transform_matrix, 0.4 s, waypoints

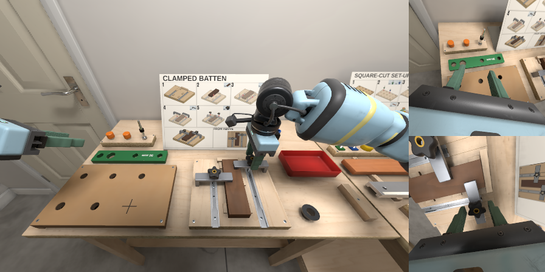R 502 -153 83, 1 1 -100, 100 0 1, 50. L 477 346 187, 66 -26 -70, -37 -93 0, 52. Base. Head 0 40. Camera 216 0 420, 77 0 -64, 0 -100 0
right matrix: 0.000 1.000 0.006 0.502 1.000 0.000 0.005 -0.153 0.005 0.006 -1.000 0.083; gripper: 0.050
left matrix: 0.652 -0.369 0.662 0.477 -0.261 -0.929 -0.261 0.346 0.712 -0.003 -0.703 0.187; gripper: 0.052
base: 0.000 0.000 0.000
head: 0.000 0.699

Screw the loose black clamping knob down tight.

right matrix: -0.111 0.994 0.006 0.501 0.994 0.111 0.004 -0.152 0.004 0.007 -1.000 0.083
left matrix: 0.652 -0.369 0.662 0.477 -0.261 -0.929 -0.261 0.345 0.712 -0.003 -0.702 0.187
head: -0.001 0.698
